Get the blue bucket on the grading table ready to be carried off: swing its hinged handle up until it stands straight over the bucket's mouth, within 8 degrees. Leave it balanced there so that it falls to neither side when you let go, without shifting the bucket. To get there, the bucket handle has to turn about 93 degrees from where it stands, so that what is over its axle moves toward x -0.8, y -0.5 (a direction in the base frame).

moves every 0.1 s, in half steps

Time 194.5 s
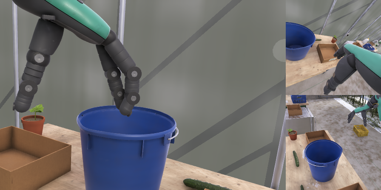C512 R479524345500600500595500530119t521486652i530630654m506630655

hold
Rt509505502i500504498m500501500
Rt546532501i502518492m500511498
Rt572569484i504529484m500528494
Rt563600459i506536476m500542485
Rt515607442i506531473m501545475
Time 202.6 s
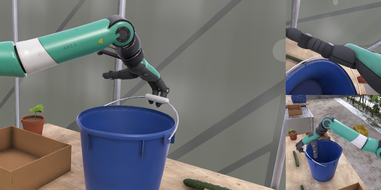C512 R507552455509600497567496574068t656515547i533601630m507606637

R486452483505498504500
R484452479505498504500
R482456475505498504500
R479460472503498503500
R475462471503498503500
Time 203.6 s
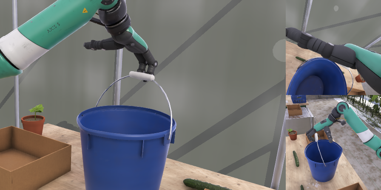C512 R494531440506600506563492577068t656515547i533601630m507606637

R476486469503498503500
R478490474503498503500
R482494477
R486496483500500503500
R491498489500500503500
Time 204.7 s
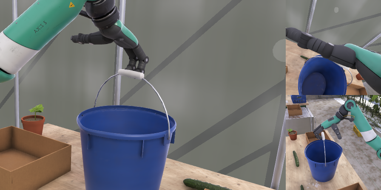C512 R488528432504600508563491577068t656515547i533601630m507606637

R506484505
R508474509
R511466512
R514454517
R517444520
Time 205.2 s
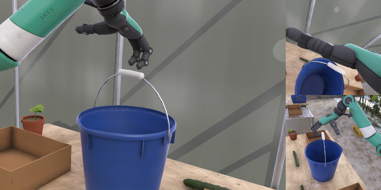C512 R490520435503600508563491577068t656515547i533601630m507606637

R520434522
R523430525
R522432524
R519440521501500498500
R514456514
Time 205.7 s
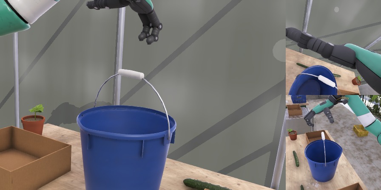C512 R496502441503600508563492577068t656515547i533601630m507606637

R508474509
R503488505
R500496503
hold
hold
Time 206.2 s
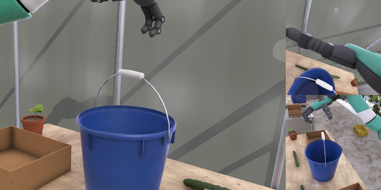C512 R497499442504600509563491577068t656515547i533601630m507606637

hold
hold
hold
hold
hold
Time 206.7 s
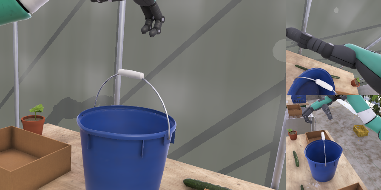C512 R497499442504600509563491577068t656515547i533601630m507606637

done
